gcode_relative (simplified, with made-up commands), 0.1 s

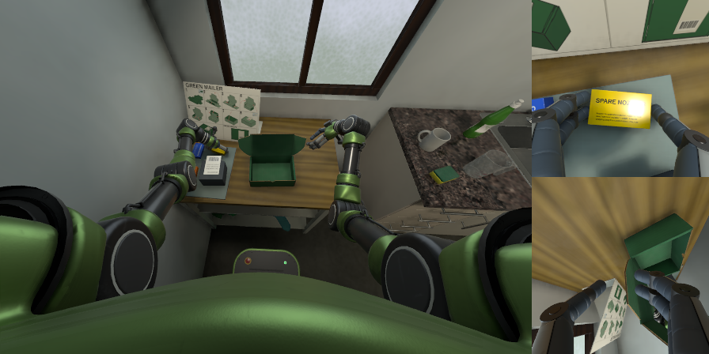R 674 -198 170, 5 62 -78, -94 29 16, 39, tips 0 -28 146, 12 28 146, -12 28 146. L 707 300 33, 32 -11 -94, -31 -95 0, 80, tips 0 49 145, 12 -49 147, -12 -48 147. Base. Camera 100 3 864, 46 2 -89, 4 -100 0

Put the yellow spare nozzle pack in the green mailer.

T1 G91 G1 X0.0 Y0.0 Z0.0 A0.0 B0.0 C0.0 S39.2
T2 G91 G1 X-0.2 Y-0.5 Z16.8 A0.0 B0.0 C0.0 S78.1
T2 M100 (thumb) 0.0 -2.8 0.0
T2 M100 (index) 0.0 1.6 0.1
